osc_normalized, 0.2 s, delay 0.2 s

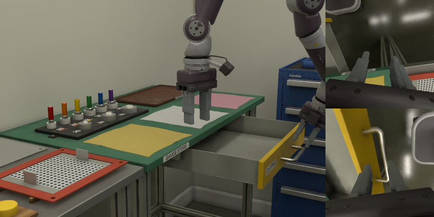R 257 -100 814, 39 0 -92, -92 0 -39, 34. L 420 360 978, -1 0 -100, 34 94 -1, 44. Base. Camera -58 1333 1262, 50 -84 -23, -86 -51 -1

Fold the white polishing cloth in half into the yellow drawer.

[0.076, -0.002, 0.126, 0.000, 0.000, 0.000, 0.28, 0.029, -0.146, -0.033, -0.001, 0.001, -0.175, 0.00, 0.000, 0.000, 0.000]
